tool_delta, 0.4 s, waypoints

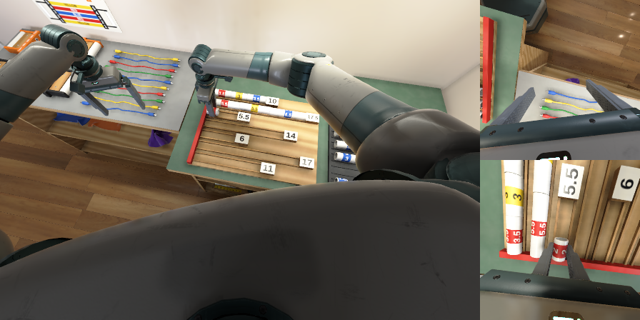R -121 693 525, 0 100 0, -20 0 -98, 32. L -444 587 452, 0 100 0, -98 0 -21, 128. Base. Head -12 68. Camera 1533, 0 93 38, 100 0 0

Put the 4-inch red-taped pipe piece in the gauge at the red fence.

R499501505500499499510 L500500500500500500500 B500500500 E501500
